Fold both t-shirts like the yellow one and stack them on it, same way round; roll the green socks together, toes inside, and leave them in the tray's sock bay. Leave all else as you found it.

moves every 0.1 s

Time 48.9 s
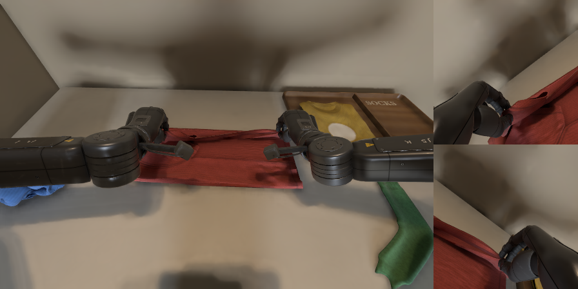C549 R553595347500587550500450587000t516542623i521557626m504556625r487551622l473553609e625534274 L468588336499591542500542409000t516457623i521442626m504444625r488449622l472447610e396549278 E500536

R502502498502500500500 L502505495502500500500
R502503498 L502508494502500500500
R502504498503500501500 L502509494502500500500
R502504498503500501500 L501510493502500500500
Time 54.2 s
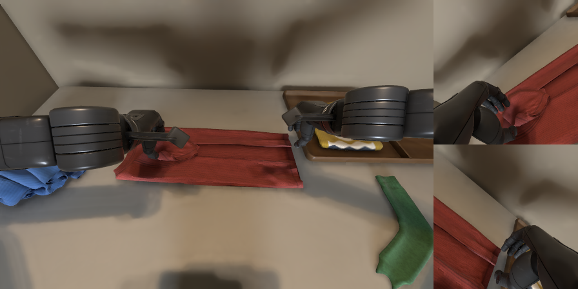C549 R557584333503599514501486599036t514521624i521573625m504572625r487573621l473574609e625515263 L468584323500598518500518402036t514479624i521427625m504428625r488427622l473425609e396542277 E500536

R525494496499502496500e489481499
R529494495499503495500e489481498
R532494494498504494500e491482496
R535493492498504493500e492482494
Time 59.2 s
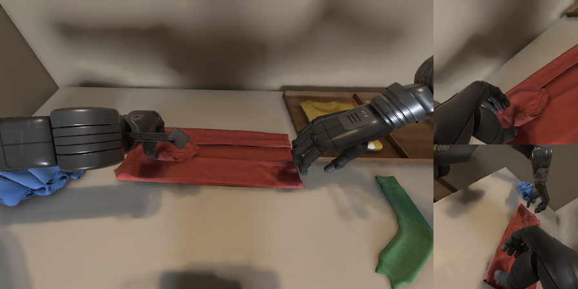C549 R554575302500600500400500500036t514521624i521573625m504572625r487573621l473575609e640544253 L468584323500598518500518402036t514479624i521427625m504428625r488427622l473425609e396543277 E500536

B504500500
B515500500
B526500500
B531499501
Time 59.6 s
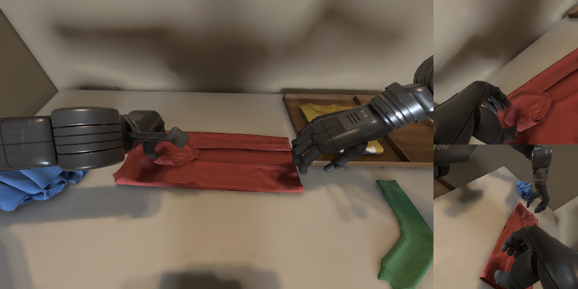C549 R554575303500600500400500500036t515521624i521573625m504572625r487573621l473575609e639545255 L468584324500598518500518402036t514479624i521427625m504428625r488427622l473425609e395543279 E500536

B524499501
hold
hold
hold
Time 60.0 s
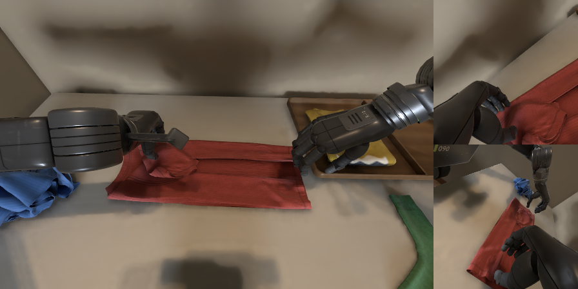C550 R554575301500600500400500500036t514521624i521573625m504572625r487573621l473575609e640544251 L468584322500598517500517402036t514479624i521427625m504428625r488427622l473425609e395542275 E500536

hold
hold
hold
hold
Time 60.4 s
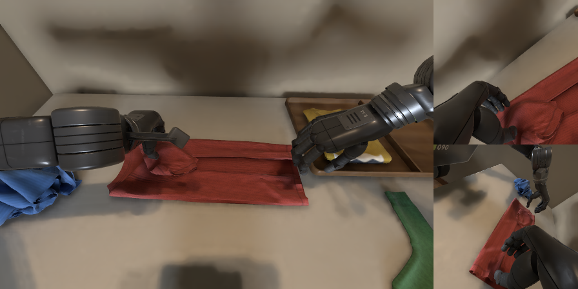C549 R554575302500600500400500500036t514521624i521573625m504572625r487573621l473575609e640544253 L468584323500598517500517402036t514479624i521427625m504428625r488427622l473425609e396543277 E500536

hold
hold
hold
hold
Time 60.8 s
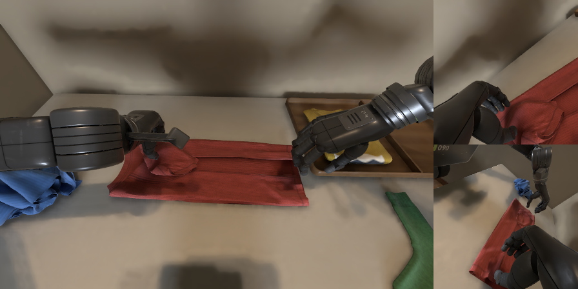C549 R554575302500600500400500500036t514521624i521573625m504572625r487573621l473575609e640544253 L468584323500598518500518402036t514479624i521427625m504428625r488427622l473425609e396543277 E500536

R502501499 L502503507501504500500
L502505515502508500500
L501508520502510500500
L501508520501511500500
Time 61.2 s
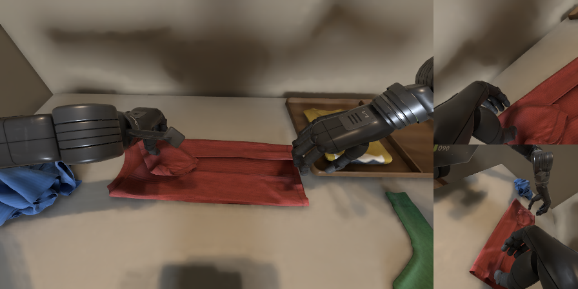C549 R554575301500600500400500500036t514521624i521573625m504572625r487573621l473575609e640544253 L468586328501598519492519402036t514479624i521427625m504428625r488427622l473425609e394545275 E500536

L502509519501511500500
L502510516501510499500
L502511511501509499500
L502511505501508500500
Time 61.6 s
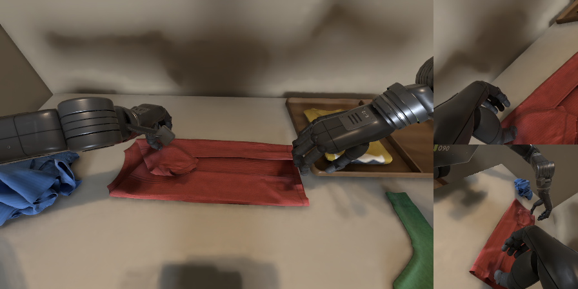C549 R555575301500600500400500500036t514521624i521573625m504572625r487573621l473575609e640544253 L469589334505598520478520405036t514479624i521427625m504428625r488427622l473425609e392548273 E500536

L503513501501507500500
L503515497500507500500
L502515494500506500500
L502512493500505500500
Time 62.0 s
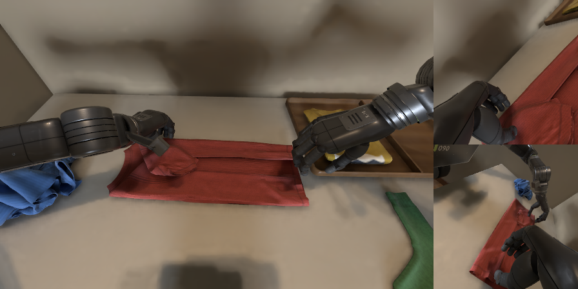C549 R555575301500600500400500500036t514521624i521573625m504572625r487573621l473575609e640544253 L469594334506598520469521407036t514479624i521427625m504428625r488427622l473425609e390550271 E500536

L502508491500505500500
L502505489500504500500e483500477
L502503486500504500500
L502502484500504500500
